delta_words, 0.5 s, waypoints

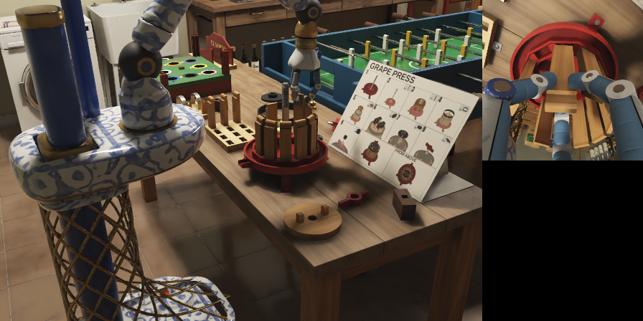R 158 512 1430, -8 99 -6, 45 -2 -89, 18, tips 0 -16 145, 12 8 145, -19 10 149. Base. Camera 707, -2 45 89, 100 4 0

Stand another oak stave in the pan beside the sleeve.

R down 13 near 1 tipnear 1 ccw 2 close 15t500501499i496500498m507497498 B500500500
